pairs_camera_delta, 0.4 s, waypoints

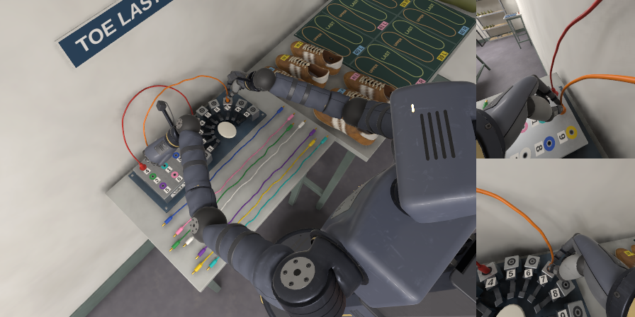R -36 -247 1197, -43 50 76, -24 -87 44, 0, tips 15 37 124, 16 56 126, 6 44 72, -10 41 62, -21 39 57. L -295 -19 1097, -31 13 94, 72 -61 33, 0, tips 16 -38 124, 16 -55 125, 7 -43 73, -10 -41 64, -22 -39 58. Base. Camera 1056, -3 -45 -89

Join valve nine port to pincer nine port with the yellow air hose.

R: position x=+82 y=+11 z=-49 rotation rx=+9.9 ry=+12.1 rz=-13.9 grip=+6 thumb thumb_x=+0 thumb_y=-5 thumb_z=+0 index index_x=-1 index_y=+5 index_z=+0 middle middle_x=+0 middle_y=+0 middle_z=+2 ring ring_x=+0 ring_y=-1 ring_z=+3 little little_x=+1 little_y=+0 little_z=+2 | L: position x=+59 y=+57 z=-70 rotation rx=-20.1 ry=+8.4 rz=+15.2 grip=+4 thumb thumb_x=-1 thumb_y=+5 thumb_z=+0 index index_x=-1 index_y=-6 index_z=+0 middle middle_x=+0 middle_y=+0 middle_z=+1 ring ring_x=+0 ring_y=+1 ring_z=+1 little little_x=+0 little_y=+0 little_z=+1 | base forward=+0 left=+0 turn_left=+0.0
